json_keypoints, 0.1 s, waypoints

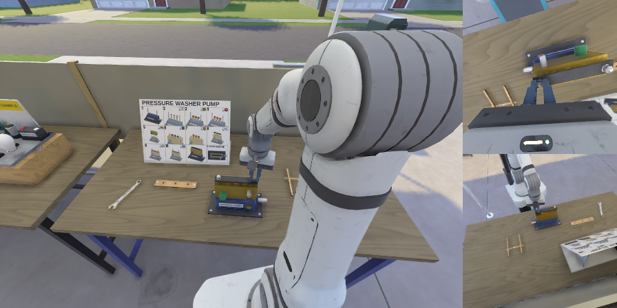R 427 -30 182, -1 0 -100, 40 92 0, 12. Base. Camera 6 135 703, 73 -13 -67, -18 -98 0
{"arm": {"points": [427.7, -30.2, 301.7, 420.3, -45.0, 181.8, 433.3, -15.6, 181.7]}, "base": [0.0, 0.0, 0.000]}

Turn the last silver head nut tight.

{"arm": {"points": [427.1, -30.3, 301.0, 419.1, -36.3, 181.0, 435.3, -24.5, 181.0]}, "base": [0.1, 0.0, 0.000]}
